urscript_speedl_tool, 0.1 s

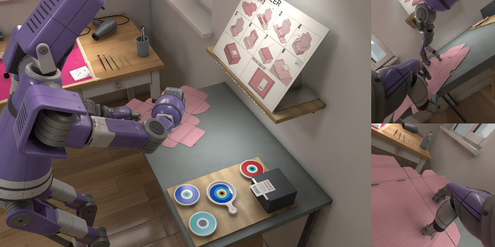R -49 1074 1263, 0 100 1, 14 -1 99, 77, tips 15 2 124, 21 94 125, 4 93 125, -12 94 122. L -240 1079 1196, 35 92 16, -84 39 -38, 29, tips 16 -16 107, 16 -77 108, 6 -44 74, -10 -40 66. Base. Camera 1891, 0 66 75, 100 0 0

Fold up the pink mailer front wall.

speedl(in_tool([0.009, -0.013, 0.010, 0.00, 0.00, 0.00]), a=5) # right
rq_move(41) # right
set_thumb([0.000, 0.000, 0.000]) # right
set_index([0.000, 0.000, 0.000]) # right
set_middle([0.000, 0.000, 0.000]) # right
set_ring([0.000, 0.000, 0.000]) # right
speedl(in_tool([-0.005, -0.025, 0.044, 0.00, 0.00, 0.00]), a=5) # left
rq_move(179) # left
set_thumb([0.000, 0.000, 0.000]) # left
set_index([0.000, 0.000, 0.000]) # left
set_middle([0.000, 0.000, 0.000]) # left
set_ring([0.000, 0.000, 0.000]) # left
set_base([0.000, 0.000, 0.00])
